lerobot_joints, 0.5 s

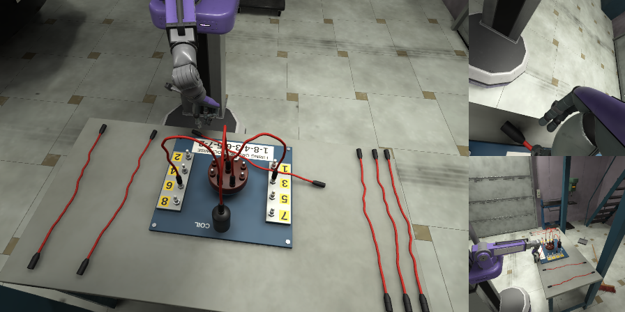R joints -15 76 33 -162 83 34, 512 162 51, 39 0 -92, -83 43 -35, 27, tips 15 26 122, 23 68 123, 6 69 122, -9 31 78, -18 32 70. Torso joints 715. Base. Camera 1181 342 823, -57 -5 -82, -12 99 2
{"j1.pos": -14.6, "j2.pos": 75.9, "j3.pos": 33.5, "j4.pos": -162.2, "j5.pos": 83.4, "j6.pos": 33.7, "grip.pos": 30, "thumb_x.pos": 15.3, "thumb_y.pos": 26.1, "thumb_z.pos": 121.6, "index_x.pos": 23.3, "index_y.pos": 68.4, "index_z.pos": 123.1, "middle_x.pos": 6.4, "middle_y.pos": 68.8, "middle_z.pos": 122.5, "ring_x.pos": -8.6, "ring_y.pos": 31.3, "ring_z.pos": 78.4, "little_x.pos": -18.0, "little_y.pos": 32.0, "little_z.pos": 70.0, "t1.pos": 714.7, "forward.pos": 0.0, "left.pos": 0.0, "turn_left.pos": 0.0}

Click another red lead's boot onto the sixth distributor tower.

{"j1.pos": -12.8, "j2.pos": 72.3, "j3.pos": 38.8, "j4.pos": -162.5, "j5.pos": 79.0, "j6.pos": 32.1, "grip.pos": 30, "thumb_x.pos": 15.4, "thumb_y.pos": 26.2, "thumb_z.pos": 121.6, "index_x.pos": 23.8, "index_y.pos": 67.7, "index_z.pos": 122.9, "middle_x.pos": 6.3, "middle_y.pos": 69.5, "middle_z.pos": 123.1, "ring_x.pos": -8.7, "ring_y.pos": 31.5, "ring_z.pos": 77.1, "little_x.pos": -17.7, "little_y.pos": 32.0, "little_z.pos": 69.8, "t1.pos": 714.7, "forward.pos": 0.0, "left.pos": -0.1, "turn_left.pos": 0.0}
